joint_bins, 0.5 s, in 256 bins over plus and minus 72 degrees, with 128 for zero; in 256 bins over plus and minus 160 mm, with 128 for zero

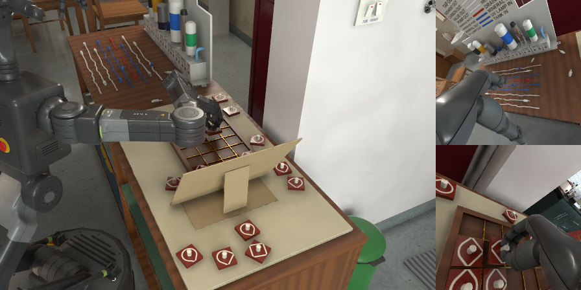R joints 95 63 -92 110 45 -100 102, 510 -402 81, 2 -13 -99, 54 -83 12, 4, tips 15 37 123, 24 57 125, 6 55 124, -10 43 56, -22 42 51. L joints 118 38 -55 98 79 -116 54, 468 185 414, 0 0 -100, -100 0 0, 96, tips 15 12 123, 21 -106 124, 4 -106 125, -13 -107 122, -28 -104 102. Torso joints 202. Base. Camera -522 -1042 926, 68 40 -61, 52 -86 1

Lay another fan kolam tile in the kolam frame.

126 127 126 129 123 128 130 0 128 126 129 129 130 128 128 129 129 128 128 128 128 128 128 128 128 128 128 128 128 128 255 128 128 128 128 128 128 128 128 128 128 128 128 128 128 128 128 128 128 128
